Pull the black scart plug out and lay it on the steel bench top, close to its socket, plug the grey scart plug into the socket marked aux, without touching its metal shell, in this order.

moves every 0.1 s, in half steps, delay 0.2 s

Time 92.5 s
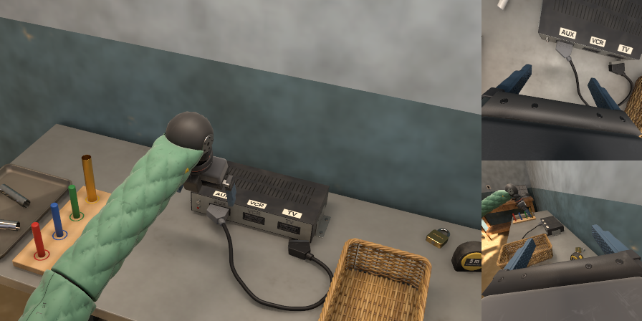C536 R653670449428507569568485572110e760719318 L487707503512593534594501465110e424696378

done
